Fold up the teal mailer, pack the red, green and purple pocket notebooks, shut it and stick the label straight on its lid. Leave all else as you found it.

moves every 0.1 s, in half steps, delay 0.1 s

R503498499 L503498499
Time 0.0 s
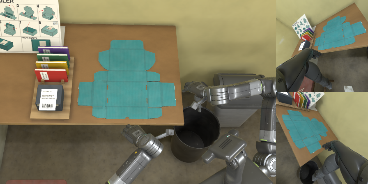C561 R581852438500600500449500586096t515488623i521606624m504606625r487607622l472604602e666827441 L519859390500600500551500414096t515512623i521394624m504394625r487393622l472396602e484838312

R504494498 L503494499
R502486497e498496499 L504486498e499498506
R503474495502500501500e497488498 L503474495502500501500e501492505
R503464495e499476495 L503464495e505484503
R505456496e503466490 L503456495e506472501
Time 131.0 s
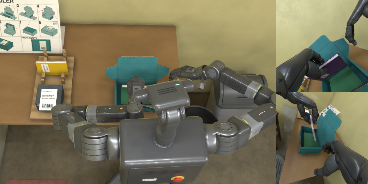C561 R569866465482598490415490551073t515503625i521590626m504590626r487591622l473591609e658811409 L520858458498584554494554416008t515467624i522444626m504443625r488445622l473446609e440842409

hold
L497498498
hold
L498512508504500500500
L497528521507498500500
L496546535511498497500
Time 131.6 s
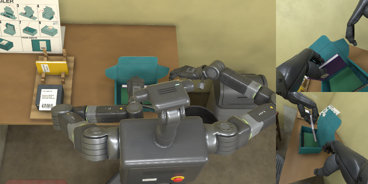C561 R569866465482598490415490551073t515503625i521590626m504590626r487591622l473591609e658811409 L520859459499583556494556417008t515467624i522444626m504443625r488445622l473446609e440843408

L496554542514498496500e500510488
L498554531515498497500e503512490
L498544515515498497500e506514490
L499534502513500498500
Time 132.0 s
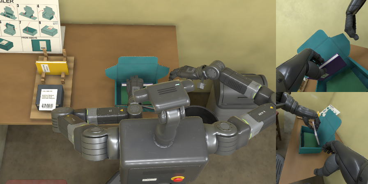C561 R569866465482598490415490551073t515503625i521590626m504590626r487591622l473591609e658811409 L520870466499578563496563423008t515467624i522444626m504443625r488445622l473446609e440845405

L499524497510500499500
L499512497506500501500
hold
hold
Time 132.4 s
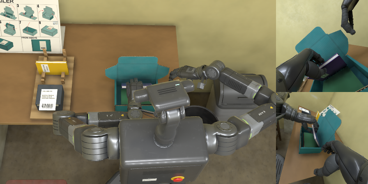C561 R569866465482598490415490551073t515503625i521590626m504590626r487591622l473591609e658811409 L520874467499574568496568426008t515467624i522444626m504443625r488445622l473446609e441847404

hold
Lt499483494i498511496l499500500
L497498498
L496498500
hold
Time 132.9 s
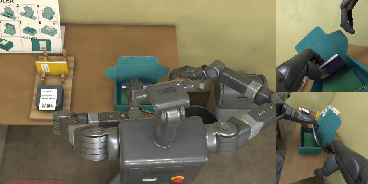C561 R569866465482598490415490551073t515503625i521590626m504590626r487591622l473591609e658811409 L519874467499574568496568426008t515467624i520444626m504443625r487444622l472445609e441847404

Lt499482494l501501500
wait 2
L497500501495498497500t500489497i500507498m500501500r500501499
L497500501488496497500t500498500i500501500m500501500r500501500l499500500
L498502499480494495500t500501500i500499500m500499500r500499500l500499500
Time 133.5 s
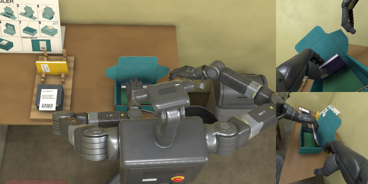C561 R569866465482598490415490551073t515503625i521590626m504590626r487591622l473591609e658811409 L519875467499577563498563423010t515468625i521443626m504443625r487444622l472445609e441847404

L498506499475494495500t500501500i500498500m500498500r500498500l500498500
L498514496474496496500t500501500i500497500m500497500r500497500l500497500
L498520492473498498500t500502500i500497500m500497500r500497500l500497500e502494508
L499524486470498499500t500507500i500491500m500492500r500491500l500491500e502494508
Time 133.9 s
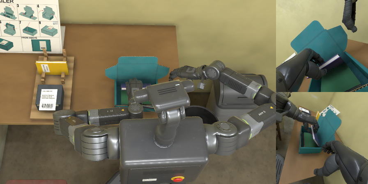C561 R569866465482598490415490551073t515503625i521590626m504590626r487591622l473591609e658811409 L519878466499587550502550413015t515470625i520441626m504440625r487441622l472442609e442847405

L498526483469498498500t500513499i500487499m500488500l499485500e503496506
L498530480466500499500t500513499r500491500l500490500
L499532478463500499500t500510499r500492500l501491500
L499526481459500499500l501495500
